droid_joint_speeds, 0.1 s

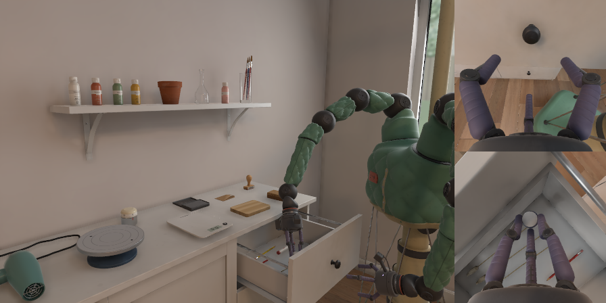R joints -5 83 29 45 34 27 31, 537 137 142, -3 57 -82, 84 47 29, 28. L joints 70 84 46 49 71 60 15, 318 164 58, 68 -68 -29, -51 -72 48, 102. Torso joints 368. Camera 787 1218 726, 1 -99 -17, -100 -1 0

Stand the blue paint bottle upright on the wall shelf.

[-0.02, -0.26, 0.07, 0.19, 0.01, -0.01, 0.01, 1.00, 0.00, 0.00, 0.00, 0.00, 0.00, 0.00, 0.00, 0.00, 0.000]
